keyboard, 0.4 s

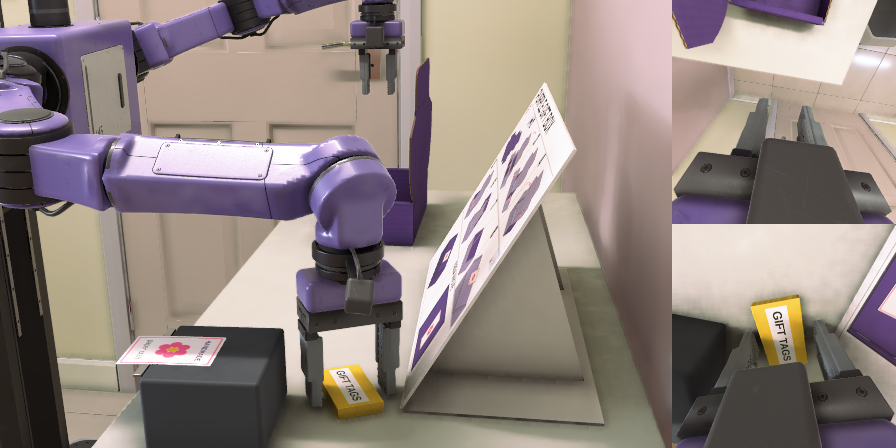R 4 403 747, -1 100 0, 96 0 28, 66. L 74 215 1548, 0 100 0, -98 0 20, 37. Base. Camera 1198, -1 30 95, 100 3 0

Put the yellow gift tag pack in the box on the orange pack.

R> x6
